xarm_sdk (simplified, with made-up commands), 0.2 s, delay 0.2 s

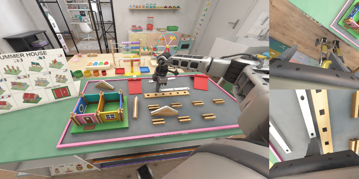R 466 -371 31, 0 0 -100, -94 33 0, 0. L 243 322 318, 0 0 -100, 0 -100 0, 110. Base. Head -25 42. Camera 116 -35 439, 67 -32 -67, -42 -91 0
right.set_servo_cartesian([466.2, -370.9, 31.4, 179.8, 0.1, -109.1])
right.set_gripper_position(0)
left.set_servo_cartesian([242.7, 322.5, 318.3, 179.9, 0.0, 0.1])
left.set_gripper_position(850)
base.move(0.0, 0.0, 0.0)
head.move(-25.0, 41.9)

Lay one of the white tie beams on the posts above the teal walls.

right.set_servo_cartesian([451.4, -415.9, 51.7, 179.8, 0.0, -109.1])
right.set_gripper_position(261)
left.set_servo_cartesian([242.6, 322.5, 318.3, 180.0, 0.0, 0.1])
